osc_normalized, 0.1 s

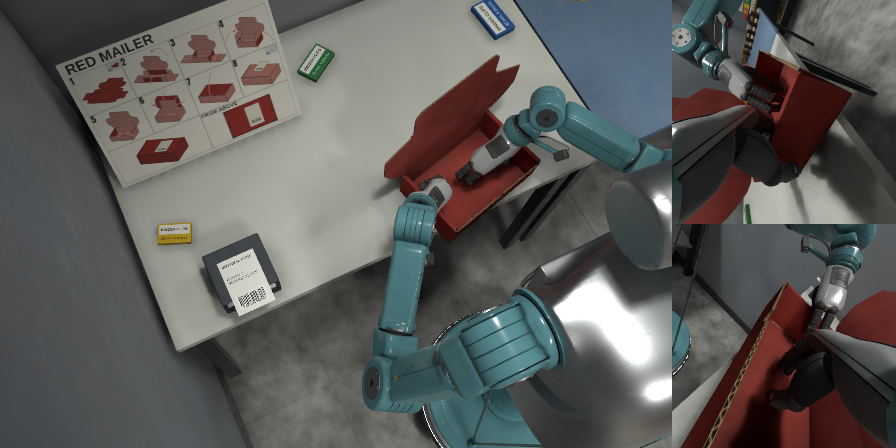R 425 -16 798, 7 2 -100, -4 100 2, 36, tips 15 22 124, 21 72 126, 4 72 125. L 430 129 816, 46 10 -88, -25 97 -2, 27, tips 15 -26 124, 21 -69 125, 4 -67 125. Base. Camera 19 512 2122, 31 -14 -94, -42 -91 0

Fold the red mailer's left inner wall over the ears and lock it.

[0.000, 0.000, 0.000, 0.000, 0.000, 0.000, 0.57, 0.000, 0.000, 0.000, 0.000, 0.000, 0.000, 0.000, 0.000, 0.000, -0.002, 0.007, 0.001, -0.031, -0.007, -0.011, 0.53, 0.004, -0.044, -0.010, 0.000, 0.020, -0.005, 0.000, 0.000, 0.000, 0.000, 0.000, 0.000]
